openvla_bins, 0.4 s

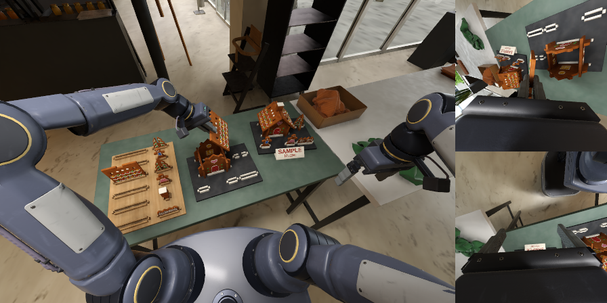R 362 74 464, 0 59 81, -99 10 -7, 110. L -58 -78 628, 55 33 76, -83 29 48, 7. Base. Camera 1537, 0 -59 -81

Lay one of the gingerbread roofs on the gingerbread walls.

128 128 128 128 128 128 255 139 158 175 107 133 79 0 128 128 128
